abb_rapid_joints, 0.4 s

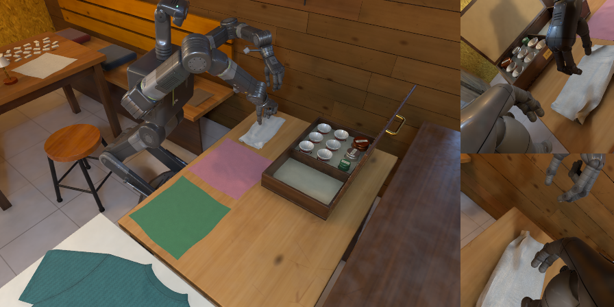R joints 142 -6 -146 96 -153 -21 -79, 460 98 73, 0 0 -100, 18 98 0, 45, tips 15 17 124, 24 77 125, 6 77 126, -10 40 66, -21 39 60. L joints 121 82 -101 123 95 -57 5, 440 282 135, 5 -4 -100, -80 60 -7, 35, tips 15 -22 125, 24 -72 126, 7 -72 125, -10 -40 66, -21 -39 60. Torso joints 188. Base. Camera 780 -1019 899, -30 68 -67, 92 38 -2
T_ROB_R: MoveAbsJ [142.4,-6.2,-146.0,95.5,-152.8,-20.8,-78.6], vmax, fine, tool0;
T_ROB_R: g_MoveTo 45.2;
T_ROB_R: Set_thumb [15.0,16.9,124.2];
T_ROB_R: Set_index [24.0,76.8,125.1];
T_ROB_R: Set_middle [6.1,77.3,125.6];
T_ROB_R: Set_ring [-10.2,39.9,66.1];
T_ROB_R: Set_little [-21.1,38.8,59.9];
T_ROB_L: MoveAbsJ [121.4,82.0,-101.0,122.8,95.5,-57.0,4.9], vmax, fine, tool0;
T_ROB_L: g_MoveTo 35.1;
T_ROB_L: Set_thumb [15.1,-21.5,124.6];
T_ROB_L: Set_index [23.6,-71.6,125.6];
T_ROB_L: Set_middle [6.5,-71.7,125.2];
T_ROB_L: Set_ring [-9.9,-40.1,65.9];
T_ROB_L: Set_little [-21.0,-38.9,60.0];
Set_torso [187.7];
Set_base [0.0,0.0,0.0];

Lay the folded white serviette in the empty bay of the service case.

T_ROB_R: MoveAbsJ [137.8,-6.0,-144.6,93.7,-158.5,-18.1,-75.2], vmax, fine, tool0;
T_ROB_R: g_MoveTo 45.4;
T_ROB_R: Set_thumb [15.1,16.7,124.2];
T_ROB_R: Set_index [24.0,76.9,125.1];
T_ROB_R: Set_middle [6.1,77.3,125.5];
T_ROB_R: Set_ring [-10.2,40.0,65.6];
T_ROB_R: Set_little [-21.6,38.7,59.9];
T_ROB_L: MoveAbsJ [123.0,81.8,-99.3,116.8,104.1,-64.3,-7.0], vmax, fine, tool0;
T_ROB_L: Set_thumb [15.3,-21.6,124.6];
T_ROB_L: Set_index [23.7,-71.1,126.1];
T_ROB_L: Set_middle [6.6,-72.2,125.7];
T_ROB_L: Set_ring [-9.9,-40.1,65.8];
T_ROB_L: Set_little [-20.7,-38.8,60.0];
Set_base [0.1,0.0,0.0];
